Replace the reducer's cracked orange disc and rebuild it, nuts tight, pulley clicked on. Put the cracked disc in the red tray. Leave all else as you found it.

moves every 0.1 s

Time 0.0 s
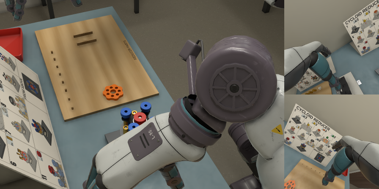C546 R443620437500600500407499462119t521486652i530630654m506630655e492627541 L497624314501600500593500538119t522514652i530370654m506370654e608625274

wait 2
R501500498499500500500
R502501496498500499500
R503502493496500498500e501500502
R505503490495501497500e501499502
R507503487493501497500e501500502
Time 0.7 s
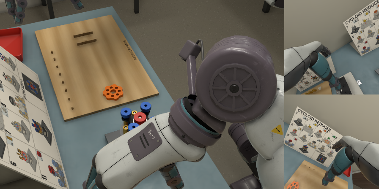C546 R445620434502600495407500463119t521486652i530630654m506630655e492627542 L497624314501600500593499538119t522514652i530370654m506370654e609625274

R509503484491501496500e501501502
R510504482490501494500e501501502
R512503480489501493500e502501504
R515503478487502492500e502501503
R518503476485502490500e503502505
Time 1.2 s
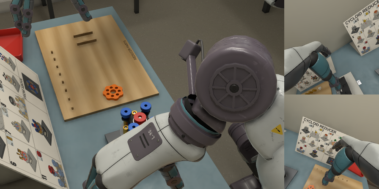C546 R450622425511597479407503464119t521486652i530630654m506630655e492628543 L497624314501600500593500538119t522514652i530370654m506370654e608625274

R520503474484503488500e503502505
R521501473484503486500e503501506
R523499473483504484500e503502505
R526498473482505482500e504503507
R527496473481505479500e504503507
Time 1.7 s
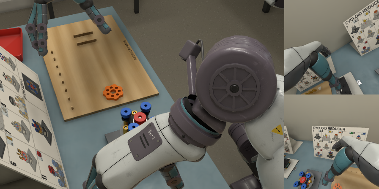C546 R464621408533580449407518468119t521486652i530630654m506630655e493628544 L497624314501600500593499538119t522514652i530370654m506370654e609625274

R528494473481506476500e504503507
R528491474481507473500e504503506
R528488476481507471500e504503506
R527486479481508468500e505503508
R525484481482509465500e505503508
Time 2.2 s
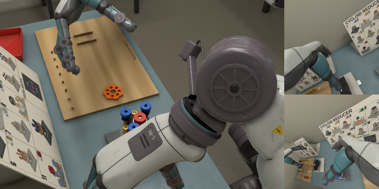C546 R480614394554537424420550467119t521486652i530630654m506630655e495629547 L497624314501600500593499538119t522514652i530370654m506370654e608625274

R522482484483509462500e505502508
R518482486483509460500e505502507
R513481489484509457500e506503509
R508481492485509455500e506502508
R503483494487509453500e505502507
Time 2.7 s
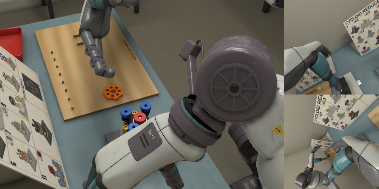C546 R488602387544475414465584458119t521486652i530630654m506630654e498630551 L497624314501600500593500538119t522514652i530370654m506370654e609625274

R497487496488509451500e505503507
R492491499488509449500e505503506
R487494502488509448500e506503508
R483499504489508447500e506504509
R480503505489508446500
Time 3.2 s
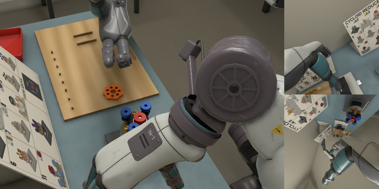C546 R481596386487441421535572440119t521486652i530630654m506630654e500631555 L497624314501600500593500538119t522514652i530370654m506370654e608625274

R478508506489508445500
R476511508488509444500
R475513509487509443500
R475513509486510444500e501498503
R478511508486510447500e498494499
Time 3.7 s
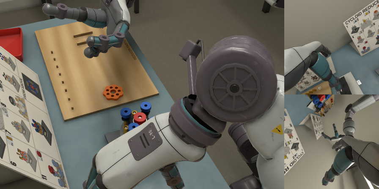C546 R465602391426473439564499423119t521486652i530630654m506630654e502630557 L497624314501600500593499538119t522514652i530370654m506370654e609625274

R482507507486510452500e496490497
R486505505488510457500e494489494
R490503503490510462500e493486493
R494503502491510465500e492485491
R497503502492510467500e492484490
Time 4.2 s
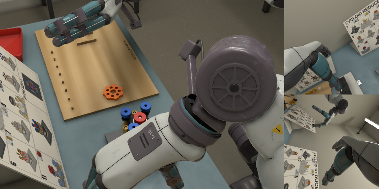C546 R458608394415526454526444421119t521486652i530630654m506630654e499624554 L497624314501600500593500538119t522514652i530370654m506370654e608625274

R501506503494509468500
R505507503496509469500e493484491
R509510504498510471500e493482491
R512511505499510473500e494483491
R514511506500510474500e495483493
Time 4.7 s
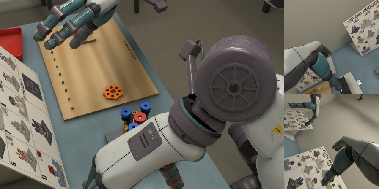C546 R461614397434565464479437425119t521486652i530630654m506630654e495616550 L497624314501600500593500538119t522514652i530370654m506370654e608625274

R516512507501510475500e495483492
R518512508502510476500e495484493
R519513510503510478500e496485492
R520511511504510480500e497483494
R521509511505509482500e497484494
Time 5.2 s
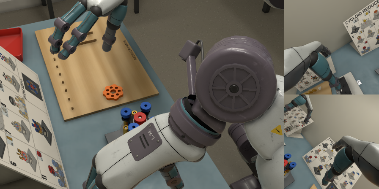C546 R472622402461589475443456431119t521486652i530630654m506630654e494609547 L497624314501600500593499538119t522514652i530370654m506370654e608625274

R521509511505508483500e498485493
R521509511506508485500e497487495
R519507512506508486500e498486495
R519507512506507487500
R517504512506507489500
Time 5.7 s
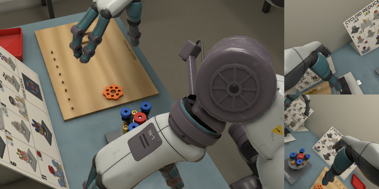C546 R483627409484598488424480438119t521486652i530630654m506630654e493602544 L497624314501600500593500538119t522514652i530370654m506370654e609624274

R516504511506506491500
R514503510505505492500e499491496
R512502509504504493500e501489498
R511502508504504494500
R509500506504503496500
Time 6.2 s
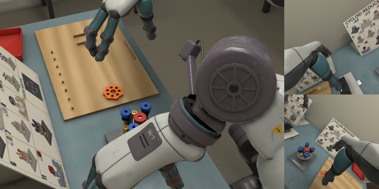C546 R491628415497600497417495444119t521486652i530630654m506630654e493598543 L497624314501600500593500538119t522514652i530370654m506370654e609624274

R507501505503502497500
R504500503502501498500
hold
R501500501
hold
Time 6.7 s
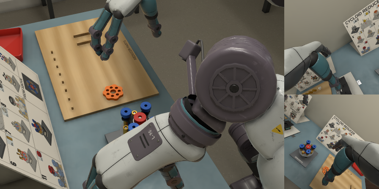C546 R494629416500600500416500446119t521486652i530630654m506630654e492597542 L497624314501600500593499538119t522514652i530370654m506370654e609624274

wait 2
Ri499500500m500498500
Ri497500500m500476498
Ri494500500m500447482
Ri493500499m502434454
Rm503452449
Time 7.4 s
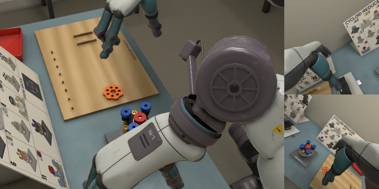C546 R494629416500600500416500446095t521486652i524628653m506575634e492597542 L497624314501600500593500538119t522514652i530370654m506370654e609624274

Rm502479464
hold
Rm500498492
Ri500499500m500500494
R500501499t500503501i500496501
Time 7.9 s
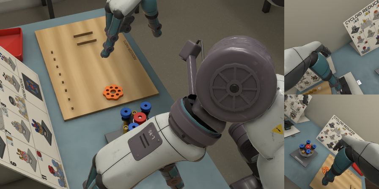C546 R494629416500600500416500446082t522486652i522624654m508554595e492597542 L497624314501600500593500538119t522514652i530370654m506370654e609624274

R500502498500501500500t500507501i500494500
R500502496t500510501i499494499
R500502494t499511501i499493499
R501503493500501500500t500510500i500492499
R501504492t500510500i500491500
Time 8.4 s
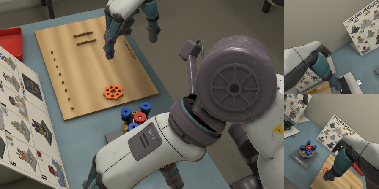C546 R494630414500600500416500446065t521498653i521613655m508554593e491597539 L497624314501600500593500538119t522514652i530370654m506370654e609624274

R501504491500501500500t500510500i500490500
R501505490500502500500t500510500i500490500
R501506489t500511500i500489500
R502506488500502500500t500510500i500489500
R501507487t500509500i501489500
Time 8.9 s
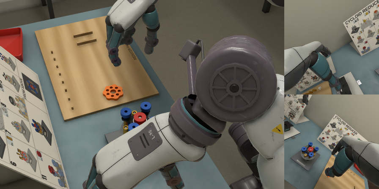C546 R494632409500600500414500449041t521514653i521597655m508554593e488598533 L497624314501600500593500538119t522514652i530370654m506370654e609624274

R502508485500502501500t500509500i501494500
R502508485500502501500t500510500i501495500e493500482
R502508484499502501500t500505500i500499500e494499482
R502508484499503500500t500508498i501487498m500500498e494500481
R502509484t500500499i500498500m501500500e494502479
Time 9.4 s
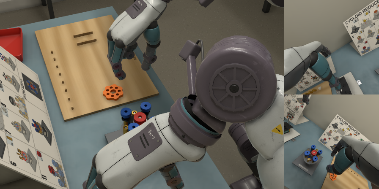C546 R495637401499600499412499453022t521528653i523586655m508554592e484598523 L497624314501600500593499538119t522514652i530370654m506370654e609624274

R502508484500502500500t500502500i500499500m500500501e494501481
R502508484500502501500t501507499i501494499m500500501
R502507483500503501500t502521496i503480495m500500496
R502509484t500499501i499502501m500501500
R502508484500502500500t499494502i498510502m500500501
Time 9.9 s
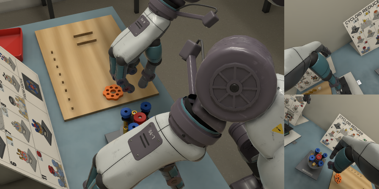C546 R496641392499600500410499456002t523541651i525572652m509554590e481599512 L497624314501600500593499538119t522514652i530370654m506370654e609624274

R501508485499502501500
R502507486499502501500
R502507487500502500500
R502506488500502500500t500499500
R501506489e498500488
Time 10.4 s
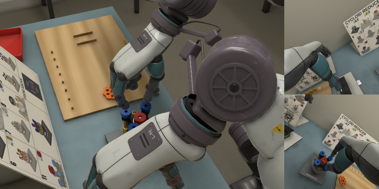C546 R497645385499600499408498460018t521531653i523585655m509554593e480601503 L497624314501600500593500538119t522514652i530370654m506370654e609624274

R501505491500501501500e499498488
R501504492500501501500e499499489
R501503493
R501503494500501500500
R500502496
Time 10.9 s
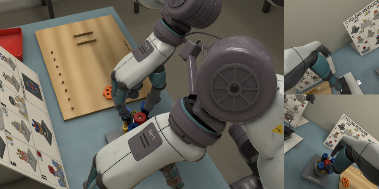C546 R498647381498600499408498461018t521531653i523585655m509554593e479601498 L497624314501600500593500538119t522514652i530370654m506370654e609624274

R500502497
hold
R500500499
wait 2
R500501500
R500507501
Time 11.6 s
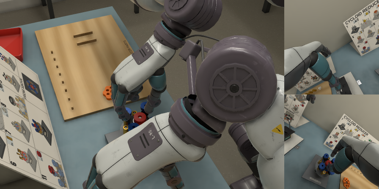C546 R498647380498600499408498462018t521531653i523585655m509554593e479601497 L497624314501600500593500538119t522514652i530370654m506370654e609624274

R500513502500501500500
R500515502
R500513502
R500510501
R500508500
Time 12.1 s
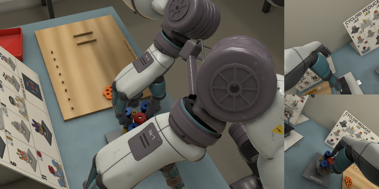C546 R498654381498600499407498463019t522530653i523585655m509554593e479605497 L497624314501600500593500538119t522514652i530370654m506370654e609624274

R500505500t500501500
hold
Rt500503500i500497500
Rt500504500i501495500
Ri501495500
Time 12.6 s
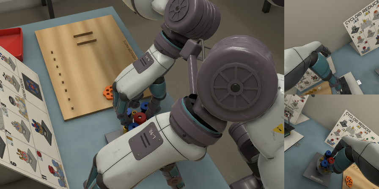C546 R498654381498600499407498462016t521532653i523582655m509554593e479606497 L497624314501600500593500538119t522514652i530370654m506370654e609624274

Rt500505500i501495500
Ri500495500
Rt500502500i500495500
Rt500501500i500494500
Ri501494500
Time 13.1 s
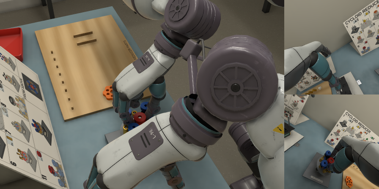C546 R498653380498600499407498463014t521532654i523577656m509554593e479606497 L497624314501600500593500538119t522514652i530370654m506370654e609624274

Ri501493500
Ri501492499
Rt500510498i501492497m500500499
Rm500500497
Rt501511498m500500496
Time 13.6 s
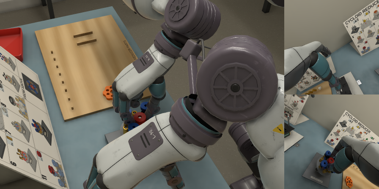C546 R498653380498600499407497463012t521532654i524575655m509554591e479606497 L497624314501600500593500538119t522514652i530370654m506370654e609624274

Rt501509498i501492498
Rt501510498i502491498m500500497
Ri502490497m500500497
Rt501511498i502489497m500500497
hold
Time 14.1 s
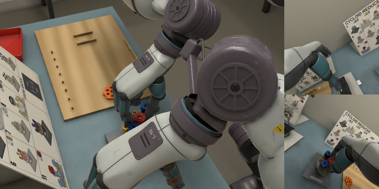C546 R498653381498600499407497463011t521533653i524575655m509554586e479606497 L497624314501600500593500538119t522514652i530370654m506370654e609624274

Rt501512497i502488496m500500498
R499505500t501513497i502487496m500500499
R499503500t501514497i502486496e500498501
R500502500t501515497i502485496m500500501e500496501
R500501500t501516496i502484495
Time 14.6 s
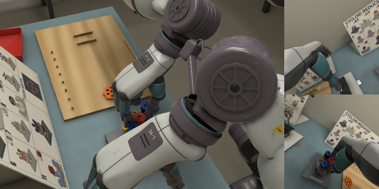C546 R498653380498600499407497463010t521534653i524574656m509554585e479605497 L497624314501600500593500538119t522514652i530370654m506370654e609624274

R500499500t501517496
R499498500t502518496i503483494
R499497500
R500496500t501519495i503481493
R500496500t501520494i503480492
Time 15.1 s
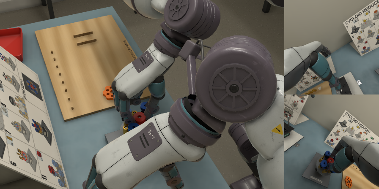C546 R498653381498600499407498463010t522534654i524574656m509555586e479604497 L497624314501600500593499538119t522514652i530370654m506370654e609624274

R500496500
Rt502522494i504480492m500500499
hold
Rt502523493i504478492
R500495500t502524493i503477491m500500499
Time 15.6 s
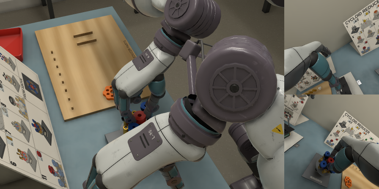C546 R498652381498600499407498463009t522535653i526573655m509555585e479604498 L497624314501600500593500538119t522514652i530370654m506370654e609624274

R500486500t502525492m500500498
R500484500t503526492i502475490m500501497
R500491500t504525492i503476490m500500497
R500498500t503523493i504478491m500501497
Rt503521494i504479492m500501497
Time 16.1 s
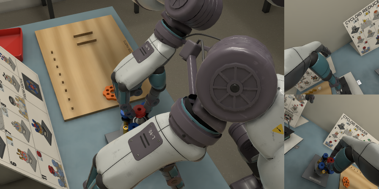C546 R498647381498600499407498463009t522535653i524573655m509555580e479601497 L497624314501600500593500538119t522514652i530370654m506370654e609624274

Rt502520494i503480492
R499500506500498500500t502519495i503481493
R498499517500496500500
R496498533500492500500e507500544
R494497548500488500500t502519495i503482494e513502567
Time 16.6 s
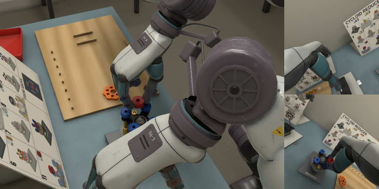C546 R496647390497600500411497455009t522535653i524573655m509556579e480602507 L497624314501600500593499538119t522514652i530370654m506370654e609624274

R492498559500486500500e521506583
R492500564500485499500t501518495e529517587
R492505564500485499500e536528587
R492512562500485499500e544525586
R492519562500486499500
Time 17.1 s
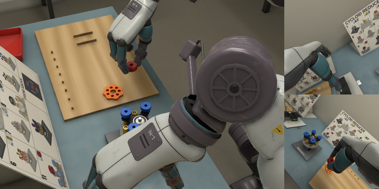C546 R493649419497600499424497435009t522535653i524573655m509556579e496610550 L497624314501600500593500538119t522514652i530370654m506370654e609624274

R492522562500486499500
R493525563500485499500
R492526562500485499500
R492526562500485499500
R491526562500485499500
